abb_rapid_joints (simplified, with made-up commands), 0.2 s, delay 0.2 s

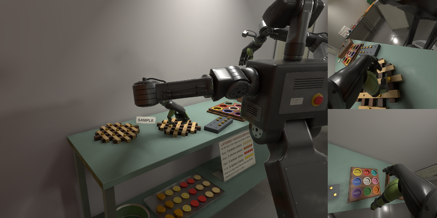R joints 117 36 -84 109 -98 93 -108, 463 -103 328, 1 0 -100, 100 0 1, 96, tips 15 -12 123, 21 106 124, 4 106 125, -13 107 122, -28 104 102. L joints 28 85 -40 107 122 -73 -86, 324 341 47, 1 -4 -100, 13 99 -4, 14, tips 17 -27 106, 17 -68 107, 6 -43 74, -10 -40 65, -21 -39 59. Torso joints 415. Base. Camera -663 638 484, 92 -21 -32, -22 -98 0
T_ROB_R: MoveAbsJ [117.2,36.4,-83.7,109.1,-97.7,92.9,-108.0], v10, fine, tool0;
T_ROB_R: g_MoveTo 96.0;
T_ROB_R: Set_thumb [15.0,-12.0,123.1];
T_ROB_R: Set_index [21.1,105.6,124.2];
T_ROB_R: Set_middle [4.0,106.3,125.3];
T_ROB_R: Set_ring [-12.5,106.7,121.6];
T_ROB_R: Set_little [-28.1,104.4,102.2];
T_ROB_L: MoveAbsJ [27.6,84.6,-39.7,107.3,121.5,-73.0,-86.4], v10, fine, tool0;
T_ROB_L: g_MoveTo 13.6;
T_ROB_L: Set_thumb [16.9,-26.9,106.2];
T_ROB_L: Set_index [17.2,-67.6,107.5];
T_ROB_L: Set_middle [6.4,-43.5,73.8];
T_ROB_L: Set_ring [-9.8,-40.2,65.3];
T_ROB_L: Set_little [-21.2,-38.7,58.5];
Set_torso [415.0];
Set_base [0.0,0.0,0.0];

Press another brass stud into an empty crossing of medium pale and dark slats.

T_ROB_R: Set_thumb [14.9,-12.0,123.1];
T_ROB_L: MoveAbsJ [40.5,70.0,-43.3,113.5,112.8,-84.8,-75.7], v300, fine, tool0;
T_ROB_L: Set_thumb [16.9,-27.1,106.2];
T_ROB_L: Set_index [17.1,-67.5,107.5];
T_ROB_L: Set_middle [5.8,-43.0,73.7];
T_ROB_L: Set_ring [-9.8,-39.9,66.0];
T_ROB_L: Set_little [-20.8,-38.6,59.5];
